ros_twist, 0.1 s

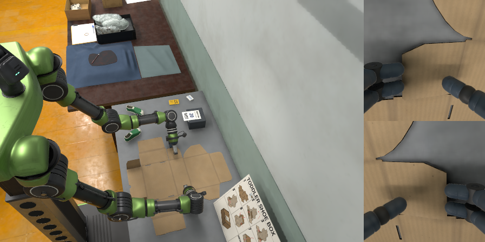R 598 -164 16, 0 16 -99, 0 -99 -16, 43, tips 0 -29 129, 12 31 131, -12 31 132. L 600 171 16, 0 -16 -99, -1 -99 16, 43, tips 0 29 129, 12 -31 131, -12 -31 131. Base. Camera 375 -738 1444, 18 61 -77, 97 -25 3

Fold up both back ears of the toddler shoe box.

right_twist: {linear: {x: -0.005, y: 0.076, z: 0.127}, angular: {x: 0.36, y: -0.05, z: 0.00}}
right_gripper: {position: 0.028}
right_thumb: {thumb_x: 0.000, thumb_y: 0.000, thumb_z: 0.000}
right_index: {index_x: 0.000, index_y: 0.000, index_z: 0.000}
right_middle: {middle_x: 0.000, middle_y: -0.017, middle_z: -0.006}
left_twist: {linear: {x: 0.000, y: -0.063, z: 0.126}, angular: {x: -0.36, y: 0.04, z: 0.01}}
left_gripper: {position: 0.028}
left_thumb: {thumb_x: 0.000, thumb_y: 0.000, thumb_z: 0.000}
left_index: {index_x: 0.000, index_y: 0.017, index_z: -0.014}
left_middle: {middle_x: 0.000, middle_y: 0.000, middle_z: 0.000}
cmd_vel: {linear: {x: 0.000, y: 0.000}, angular: {z: 0.00}}
